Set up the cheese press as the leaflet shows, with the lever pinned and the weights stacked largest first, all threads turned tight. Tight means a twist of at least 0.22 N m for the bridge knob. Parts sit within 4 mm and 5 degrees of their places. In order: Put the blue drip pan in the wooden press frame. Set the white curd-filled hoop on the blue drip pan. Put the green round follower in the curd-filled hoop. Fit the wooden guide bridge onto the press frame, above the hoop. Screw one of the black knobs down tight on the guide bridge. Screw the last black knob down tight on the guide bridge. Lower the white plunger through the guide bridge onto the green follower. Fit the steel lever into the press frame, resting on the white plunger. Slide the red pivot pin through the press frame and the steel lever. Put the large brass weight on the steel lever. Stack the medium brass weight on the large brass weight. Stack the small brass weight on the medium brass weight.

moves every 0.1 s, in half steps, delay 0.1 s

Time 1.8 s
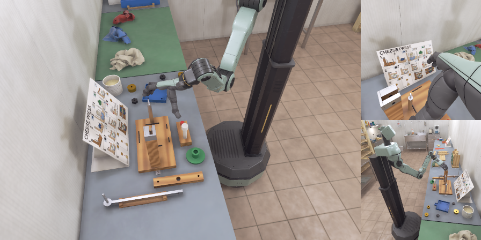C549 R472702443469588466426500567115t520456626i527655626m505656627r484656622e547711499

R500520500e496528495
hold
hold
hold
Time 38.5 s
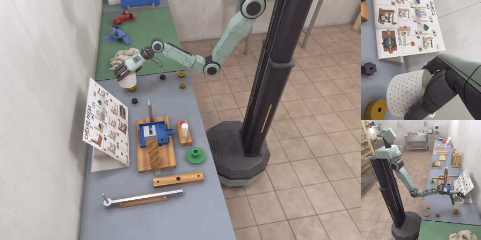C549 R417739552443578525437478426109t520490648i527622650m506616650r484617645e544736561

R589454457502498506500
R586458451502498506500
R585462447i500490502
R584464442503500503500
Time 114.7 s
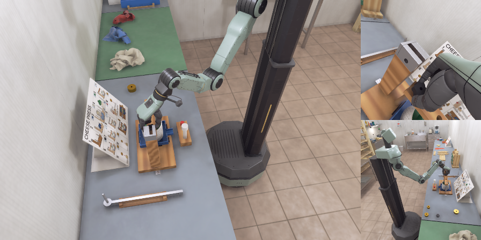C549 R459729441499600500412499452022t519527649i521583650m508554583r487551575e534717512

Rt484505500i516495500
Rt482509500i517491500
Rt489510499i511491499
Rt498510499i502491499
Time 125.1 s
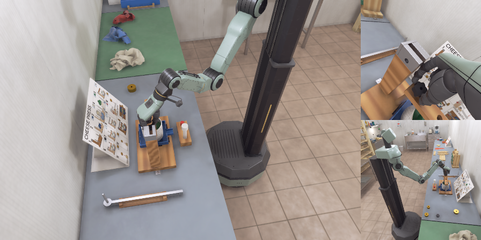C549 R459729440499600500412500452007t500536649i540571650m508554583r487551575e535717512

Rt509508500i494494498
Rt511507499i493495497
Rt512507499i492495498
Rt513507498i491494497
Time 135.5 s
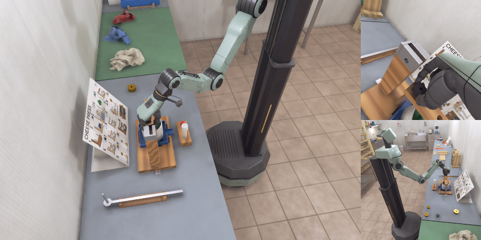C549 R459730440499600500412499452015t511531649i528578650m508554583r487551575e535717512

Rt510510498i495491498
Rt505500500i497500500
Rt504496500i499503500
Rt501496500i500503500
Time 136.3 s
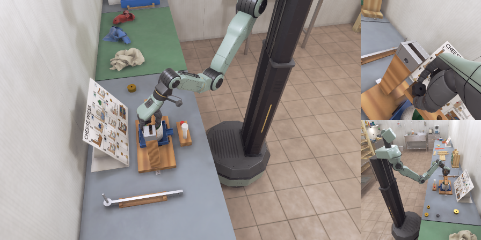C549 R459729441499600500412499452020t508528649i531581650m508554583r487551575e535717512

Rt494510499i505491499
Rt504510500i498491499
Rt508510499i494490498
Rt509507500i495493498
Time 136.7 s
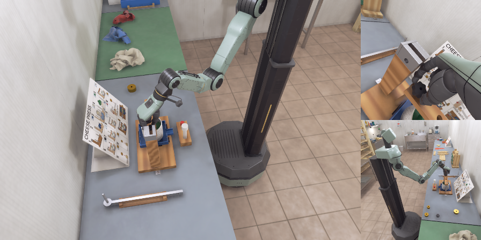C549 R459729441499600500412500452005t499538649i539571650m508554583r487551575e535717512

Rt509506500i495494498
Rt510505500i494495498
Rt512505500i493496498
Rt514505499i492497497
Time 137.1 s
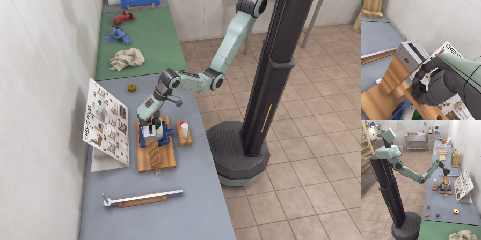C549 R459729440499600500412499452008t501536648i535573650m508554583r487551575e535718512

Rt515505499i492496498
R498500501500502500500t517506499i492495498
Rt517507499i492494498
Rt516508499i493493498
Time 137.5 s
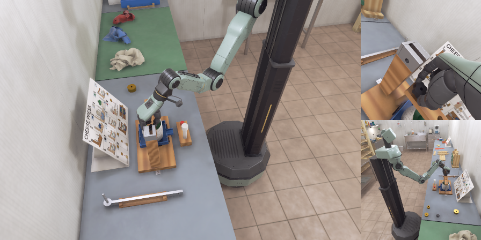C549 R459730440499600500412499452015t508532648i526577650m508554583r487551575e535718512

Rt512508499i496493498
Rt511504499i498497499
Rt507498500i499503500
Rt506496500i499505500
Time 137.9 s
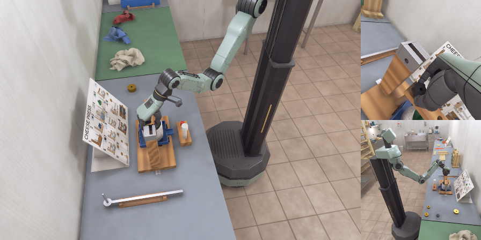C549 R459730440499600500412499452018t515529648i521579650m508554583r487551575e535718512

hold
hold
hold
hold
Rm500500501
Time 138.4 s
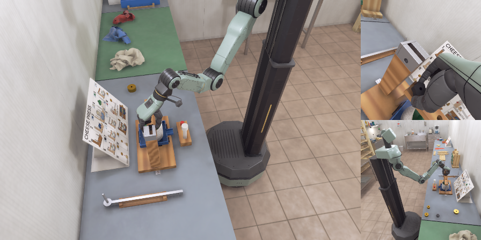C549 R459730441499600500412499453023t520526648i520584650m508554584r487550575e535717512

Rt500501500i499501500m500500503r500499503
Rr500498505
Ri500498500m500499505
Rt500504500i501494500
Rt500505500i501494500
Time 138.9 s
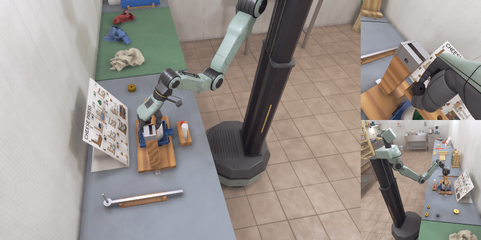C549 R459730440499600500412499453021t520527649i520582650m508552589r487549580e535717512

Rt500499500i501494500
Rt501507499i501491498r500500499
Rt501517496i502482495m500500496r500500497
Rt503527493i504474491r500500496
R501500502500504500500t503527492m500500496r500500496
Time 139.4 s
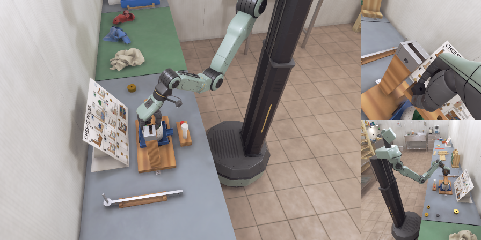C549 R459730440499600500412499453017t519530648i521579650m508553586r487549576e535717512

R501498502500510500500t503528492i504473491m500500496r500500497
R500498500500518500500t503527492m500500496r500500497
R500498500500526500500m500500496r500501497
R501498502500528500500
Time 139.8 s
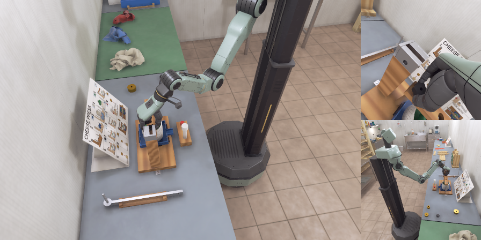C549 R459730440499600500407499464017t517530648i521579650m508553581r487549573e536717510

R500498503500528500500t506527492m500500496r500501497
R500498503500528500500
R500498503502528499500t508527492m500501497r500501497
R500498503503530500500
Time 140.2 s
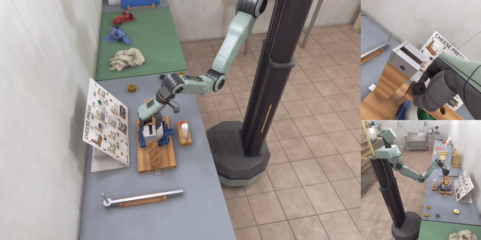C549 R459730440500600500401500483017t516530648i521579650m509553577r487550569e536715507

R500498503501528502500
R501498504500522500500t509527492m500501499r500501499
R501498504500516500500
R501498504500512500500
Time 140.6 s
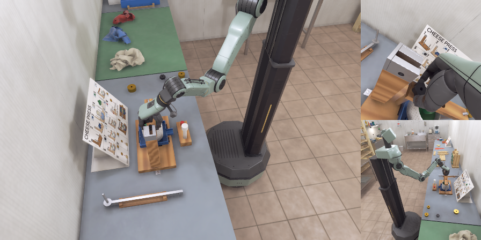C549 R459730440499600500400499499018t515530648i521579650m508554576r487551568e537714504

R501498504502512499500
R501500504502512499500t511527492
R501500504500512500500
R503498503500512500500
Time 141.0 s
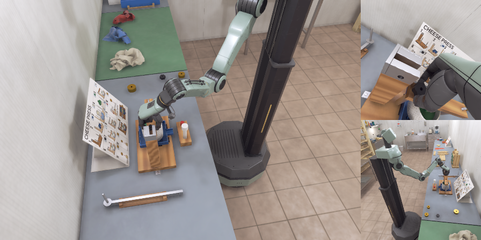C549 R459730440499600500400499506018t515530648i521579650m508555576r487552568e537713503

R503498503502514499500
R501498504502512499500t512528492i503474491
hold
hold
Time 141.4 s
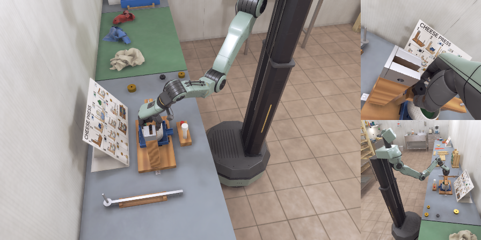C549 R459730440499600500401499512018t515530648i521579650m508555576r487552568e537712502

Rt513528492
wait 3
Rt514528492
hold
hold
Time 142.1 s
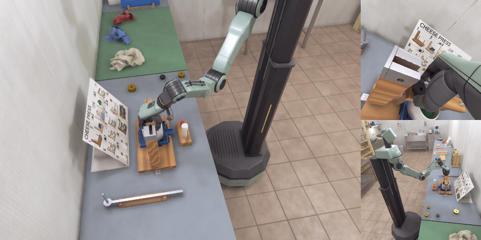C549 R459730440499600500401499512018t516530648i521579650m508555576r487552568e537712502

R501498502500500500500
Rt515528492
hold
hold
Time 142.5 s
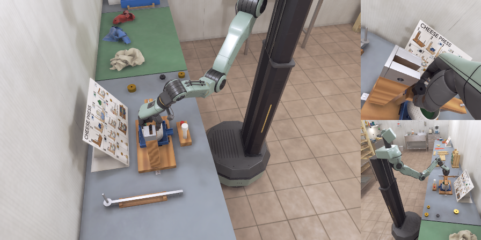C549 R459730440499600500401499510018t517530648i521579650m508555576r487552568e537712502

R500500500500500500500
hold
hold
hold
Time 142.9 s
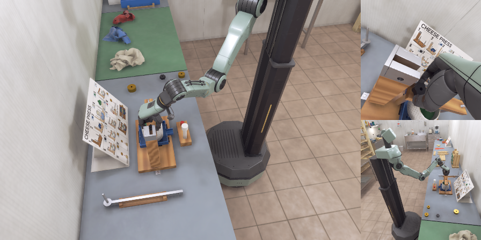C549 R459730440499600500400499509018t517530648i521579650m508555576r487552568e537712502

Rt512523494i502480494
Rt505509498i501492498
Rt500499500i500501500
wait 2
Rt502500500i499500500
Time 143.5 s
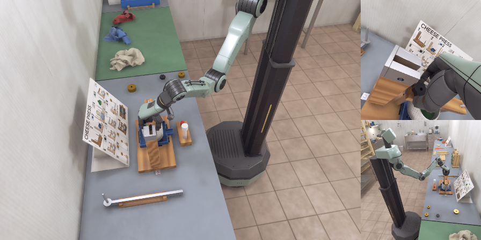C549 R459730440499600500401499510021t516527648i521581651m508555576r487552568e537712502

R501498502t502498500i500502500
Rt502494500i499507499m500499503r500499503
Rt503491500i499511499m500499507r500498507
R500500500t502495500i499508499m500500507r500497508
Rt501499500i500503500m499500507r500499507
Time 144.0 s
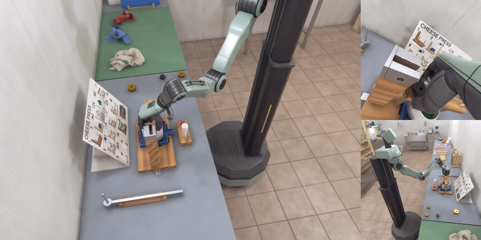C549 R459730440499600500401499510034t519520648i520591650m508554582r487549574e537712502

Rm499499506r500499505
Rm500499505r500500503
Rt500501500i500499500m500499503
Rm500500502r500500501
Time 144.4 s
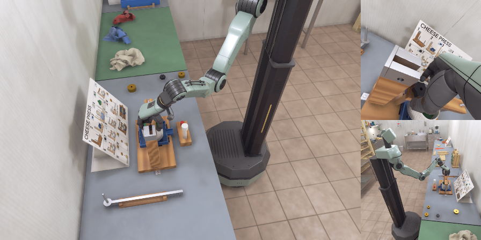C549 R459730440499600500401499510032t519521648i520591650m508552589r487549579e537712502

hold
hold
R502486506500506500500
R502474512
R502466512
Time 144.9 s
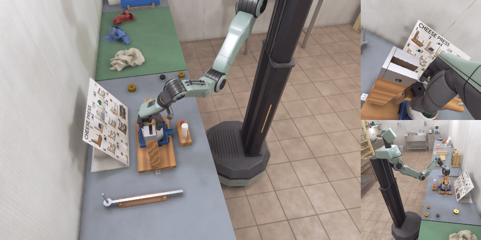C549 R459727441499600500401499513031t519521648i520591650m508552589r487548580e536711501

R502470512
R499480506
hold
hold
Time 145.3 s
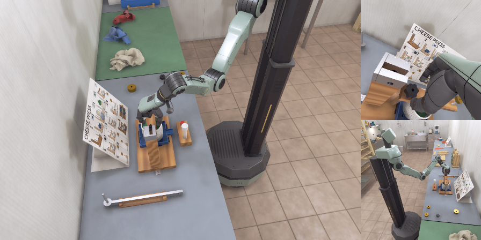C549 R459722443499600500401499513031t519521648i520591650m508552589r487548580e535710501

hold
R498498520500498500500
R494496543500494500500
R491494572500490500500
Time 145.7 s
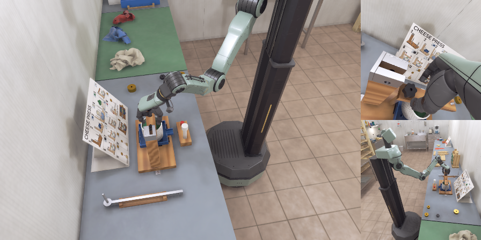C549 R458722447499600500401499511031t519521648i520591650m508552589r487548580e535712504

R489494594500486500500
R489498604502484499500
R490500606502484499500
R492502604502482499500
